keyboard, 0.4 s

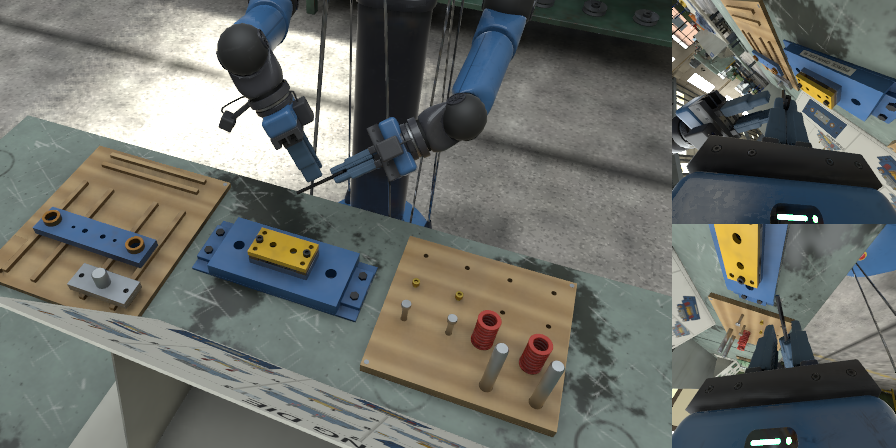R -35 696 730, 45 85 -25, -3 30 95, 22. L 13 709 731, -89 42 -17, 41 59 -69, 5. Base. Camera 842, 1 75 66, 100 -1 0

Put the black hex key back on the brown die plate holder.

R> d10 f18 s5 L> x5
